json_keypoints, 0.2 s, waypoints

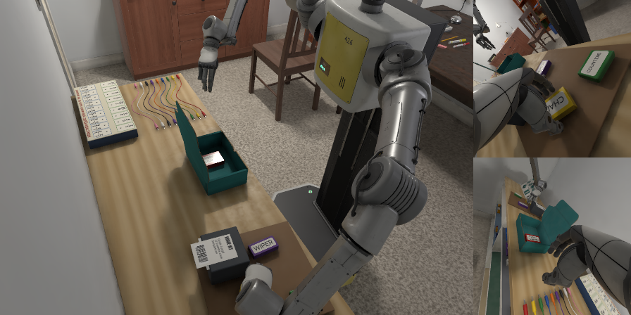R 449 -328 179, 13 22 -97, 49 83 26, 45, tips 14 20 134, 25 81 136, 7 81 135, -11 44 72. L 565 464 30, 8 -5 -100, 52 85 0, 71, tips 11 -7 134, 26 -94 135, 6 -95 135, -11 -43 71. Base. Camera 778 806 911, -27 -67 -69, -94 35 3
{"right": {"points": [433.2, -355.2, 295.1, 433.3, -355.3, 170.8, 465.4, -301.4, 187.8], "thumb": [13.6, 20.1, 134.2], "index": [25.4, 81.2, 135.7], "middle": [6.9, 81.4, 135.0], "ring": [-10.8, 43.5, 71.8]}, "left": {"points": [555.8, 470.0, 149.4, 588.9, 503.1, 29.9, 541.5, 425.1, 29.9], "thumb": [11.5, -7.2, 134.0], "index": [25.8, -94.4, 135.2], "middle": [6.5, -95.0, 135.3], "ring": [-10.9, -43.4, 71.1]}, "base": [0.0, 0.0, 0.000]}

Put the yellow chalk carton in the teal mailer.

{"right": {"points": [433.0, -355.2, 295.2, 433.0, -355.5, 170.9, 465.3, -301.1, 188.0], "thumb": [13.8, 20.1, 134.2], "index": [26.1, 81.3, 135.7], "middle": [6.9, 81.6, 135.1], "ring": [-10.7, 43.6, 71.4]}, "left": {"points": [555.8, 469.9, 149.4, 587.1, 500.0, 29.9, 543.2, 427.9, 30.0], "thumb": [12.5, -11.2, 134.0], "index": [25.8, -89.4, 135.2], "middle": [6.5, -91.0, 135.3], "ring": [-10.9, -43.5, 70.8]}, "base": [0.0, -0.1, 0.000]}
